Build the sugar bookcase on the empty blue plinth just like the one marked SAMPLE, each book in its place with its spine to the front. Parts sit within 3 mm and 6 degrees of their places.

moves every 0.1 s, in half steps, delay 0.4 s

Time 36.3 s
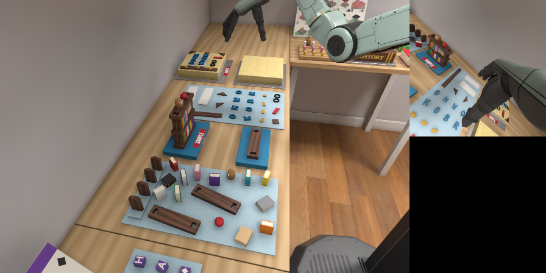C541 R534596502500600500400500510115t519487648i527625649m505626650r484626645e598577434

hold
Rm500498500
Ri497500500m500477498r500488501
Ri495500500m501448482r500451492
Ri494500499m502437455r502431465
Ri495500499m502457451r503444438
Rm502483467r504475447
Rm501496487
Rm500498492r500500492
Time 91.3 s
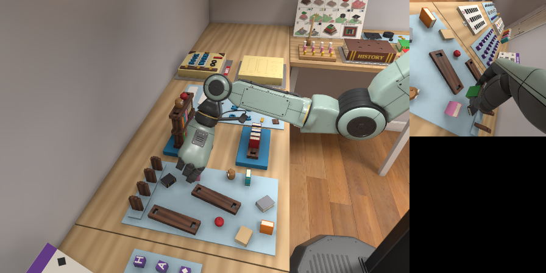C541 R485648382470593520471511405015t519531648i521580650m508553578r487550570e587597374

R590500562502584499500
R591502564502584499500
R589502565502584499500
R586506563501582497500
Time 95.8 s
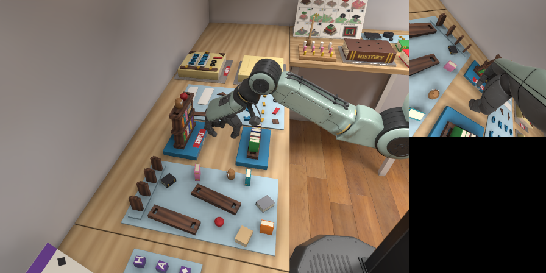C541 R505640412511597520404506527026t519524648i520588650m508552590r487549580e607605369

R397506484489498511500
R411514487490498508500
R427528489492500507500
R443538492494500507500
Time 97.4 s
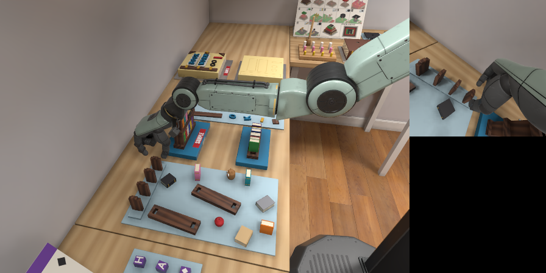C541 R452651403498600501403498524026t519524648i520588650m508552590r487549580e566581378

hold
hold
Rt501501501i500498500
Rt500504500i500495500
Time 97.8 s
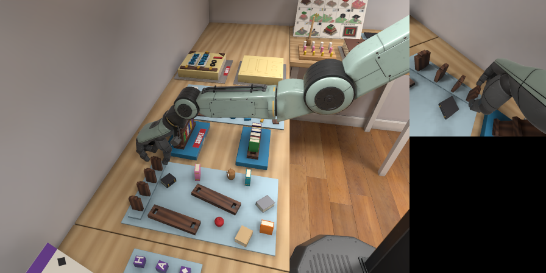C541 R452658403498600501403498524026t519524648i520588650m508552590r487549580e564579378

R498502501t500505500
Rt500505500i500495500
Rt500504500i500495500
Rt500504500i501495500
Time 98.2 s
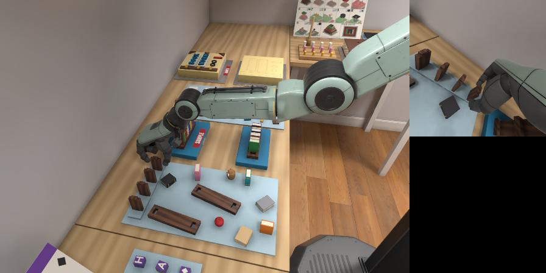C541 R452659403498600501403497524026t519524648i520588650m508552590r487549580e564579378

Rt500504500i501494500
Ri501496499m500500499r500500499
Rt501508498i501491498m500500497r500500497
Rt501513496i501488496m500499496r500500496
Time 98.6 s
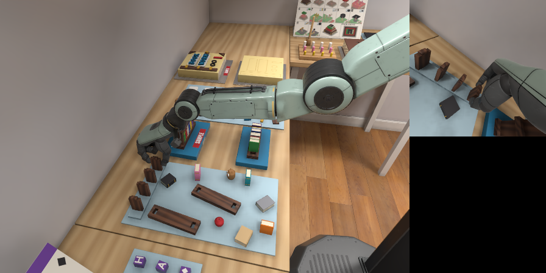C541 R452659403498600501403498524018t519530649i520582650m508552590r487549580e564579378

Rm500500496r500500496
Rt501514497i502487497m500500496r500500497
Rm500500496r500500497
Rm500500496r500500497
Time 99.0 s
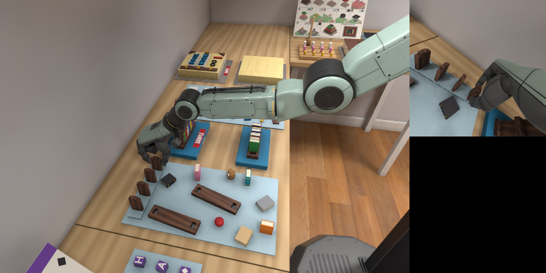C541 R452659403498600501403498524016t519531649i521580650m508552588r487549578e564579378

Rm500500496r500501497
Rm500500496r500501497
R500498500
R502492499m500501498r500501497
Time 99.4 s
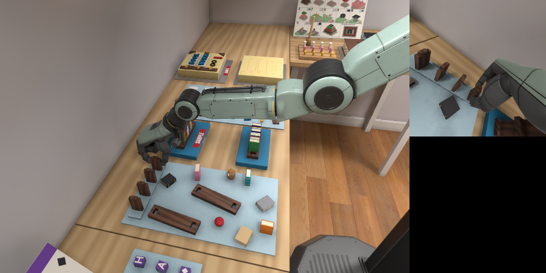C541 R452659403498600501403498524014t519532648i520580650m508552583r487549574e564579378

R504484500
R513470501m500502498r500501498
R527456503
R534450504
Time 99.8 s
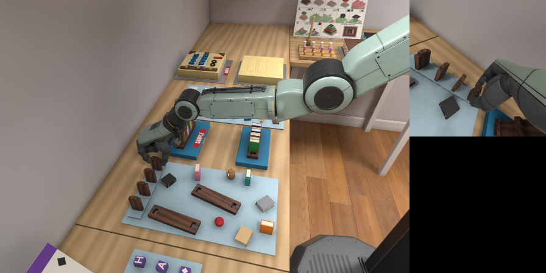C541 R452659403498600501403498524014t519532648i520580650m508552578r487550570e564579378

R545452504
R554454507
R560456507
R563456508
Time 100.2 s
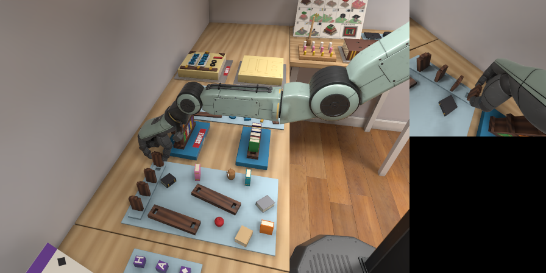C541 R455652403497600501403497524016t519532648i520580650m508554576r487551567e569584377

R578460509
R594466511
R610476514
R622488516
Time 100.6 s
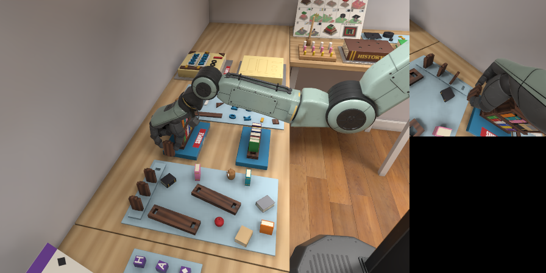C541 R466642405497600501403497524016t519532648i520580650m508554576r487551567e580593376

R630500515
R630506515
R630518515
R628538515
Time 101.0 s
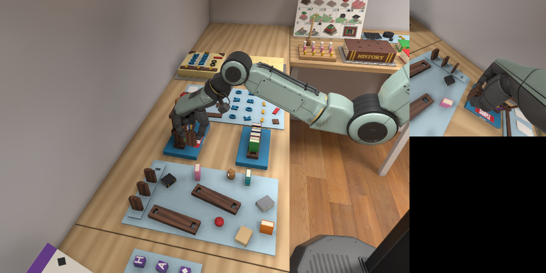C541 R486634407497600501403496524016t519532648i520580650m508554576r487551567e596601374

R613554515
R585562510
R553558505t503513497r500501500
R522538502
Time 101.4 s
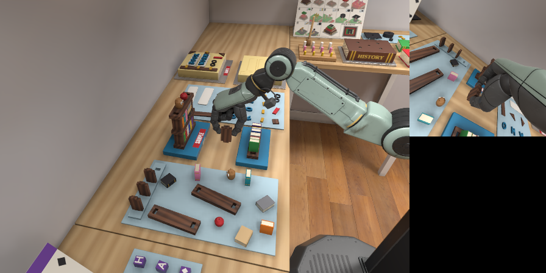C541 R515635410497600501403496524016t519532648i520580650m508554576r487551567e618608368

R504518500
hold
hold
hold
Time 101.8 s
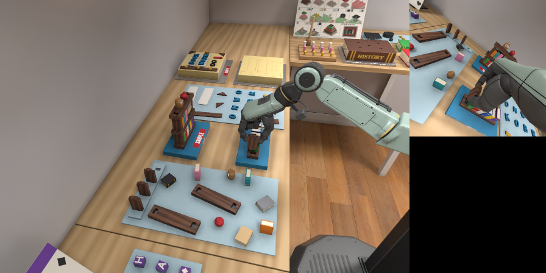C541 R534647413497600501403497524016t520532648i520580650m508554576r487551567e634610360

R501502502500498500500t500513497
R502504506
R503506507500498500500
R502508506500498500500
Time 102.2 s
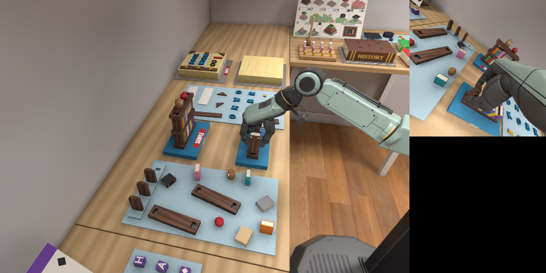C541 R535650413498600501403497524016t521532649i520580650m508554576r487552567e634610359

R501510504502498499500
R500510500
R499510498
R500508500
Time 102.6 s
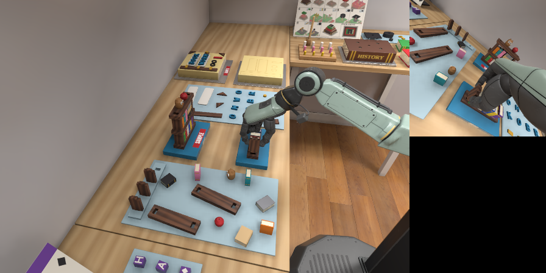C541 R535650414498600501403497523016t520532648i520580650m508554576r487552567e634610359

R500506500
R500504500
hold
hold
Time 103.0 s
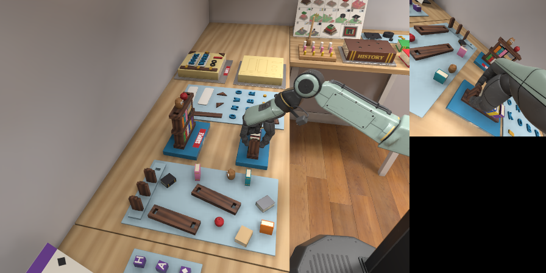C541 R535653414498600502402498522016t520532648i520580650m508554576r487552567e634610359

R500502500t501510498i501490498
Rt500503499i500496499
Rt500499500i500501500
hold
Ri500501500
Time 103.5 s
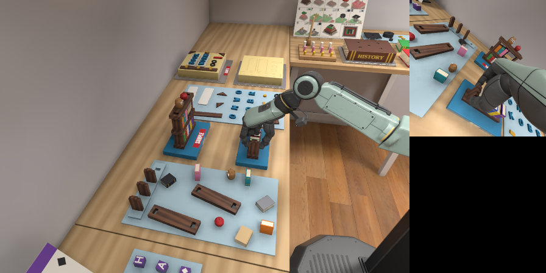C541 R535654414498600502402498522016t520532648i520580650m508554576r487552567e634610359

Rt500499500
Rt500497500i500503500
Rt500493500i499507500m500499504r500498503
R500492500t500495500m500498508r500497507
R500478500i500503500m500498509r500497508
R500456500m500500507r500499507
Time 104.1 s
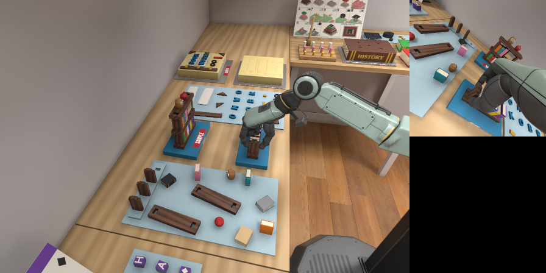C541 R535654414498600502402498522019t520530649i520582650m508554576r487552567e634610359

R495440498m500500505r500500505
R474446493m499500504
R447462486r500500502
R412480478
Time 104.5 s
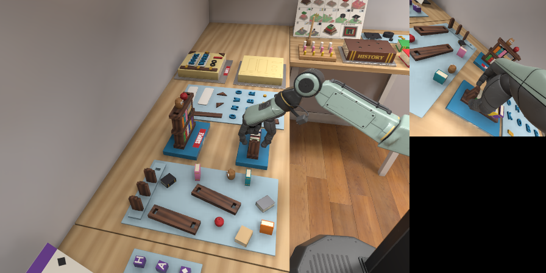C541 R535651414498600502402498522026t520524649i520588650m508552584r487548575e634610359

R385494469
R373500465498500501500
R371500464
R370498462
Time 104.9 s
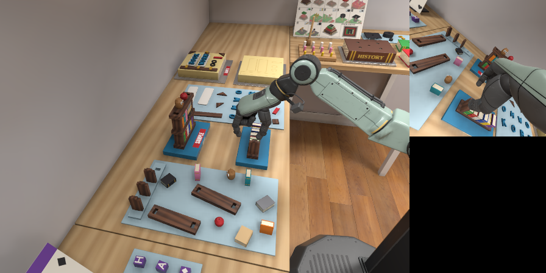C541 R527640412498600502403498522027t520524649i520588650m508552589r487549579e629609363

R370500462501502502500
R369500464
R371500464
R385502467499500503500
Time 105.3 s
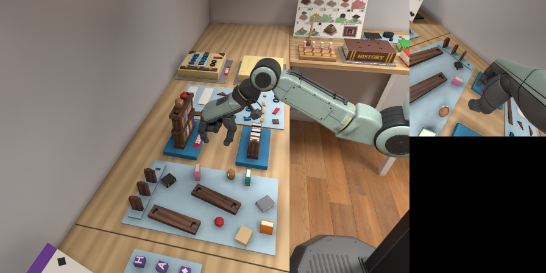C541 R499640404499600501402499522027t520524649i520588650m508552589r487549579e610606370

R397504471
R412512476
R428526480
R443536485501502502500
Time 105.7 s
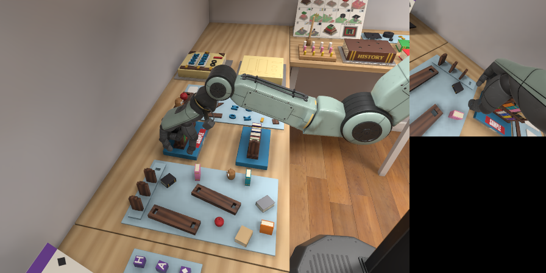C541 R471640396499600501403499523027t520524649i520588650m508552589r487549579e587597372

R462534491
R483526496
R498516501
hold
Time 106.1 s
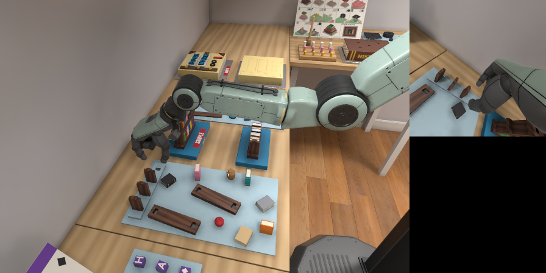C541 R453644391499600500403499523027t520524649i520588650m508552589r487549579e570585372

hold
hold
R498510501
R498522501498502501500
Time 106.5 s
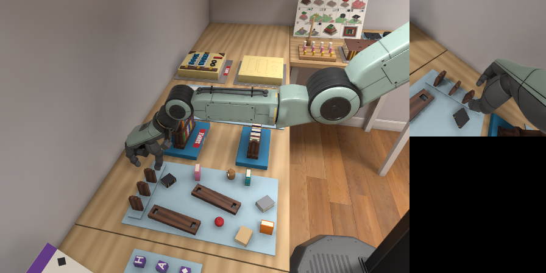C541 R449649390499600501403499524027t520524649i520588650m508552589r487549579e564581372

R501532502
R501538502501502502500
R500534500
R501526497
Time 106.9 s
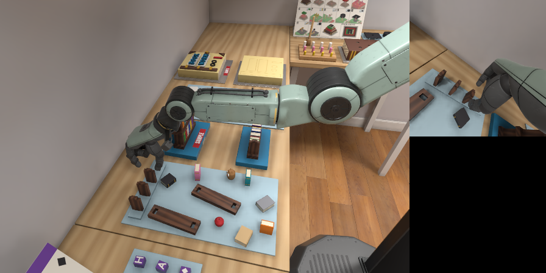C541 R449650390498600500403498524027t520524649i520588650m508552589r487549579e564581372

hold
R500502500
hold
hold
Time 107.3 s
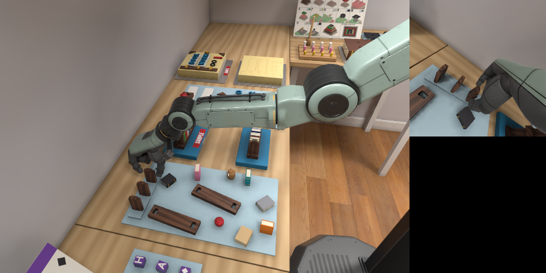C541 R449658390498600500403498525027t520524649i520588650m508552589r487549579e563579372

R500500500t500503500i500495499
R500502500t500505500i500493499
hold
Rt500504500i500496500
Rt499503500i500497500
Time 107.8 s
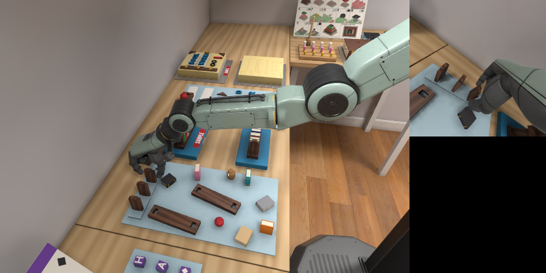C541 R449659390498600500403498525026t520524649i520588650m508552589r487549579e562579372

R500500500t499504500i500497500
Rt500501500i500499500
Rt501503499i500496499m500501500
Rt501508498i501491498m500500497r500500497
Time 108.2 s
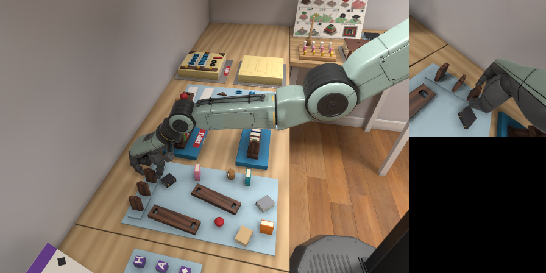C541 R449659390498600500403498525018t520530649i520582650m508552589r487549579e562579372

Rt501512497i501488497m501500496r500500496
Rm500500496
Rt501512497i502489497m500500496r500500497
Rm500500496r500500497
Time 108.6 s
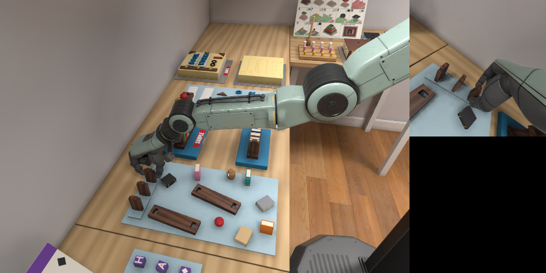C541 R449659390498600500403498525016t520531648i520581650m508552589r487549579e562578372

Rt501511498m500500496r500500497
R500496500m500500496r500501497
R500488500
R500466500m500500497r500501497
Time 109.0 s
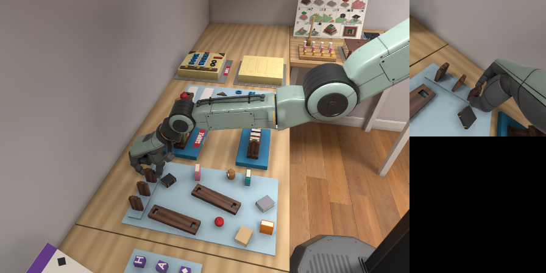C541 R449659390498600500403498525015t520532648i521580649m508552583r487549575e562579372

R500440500
R510424505m500501498r500501497
R525424514
R534428521
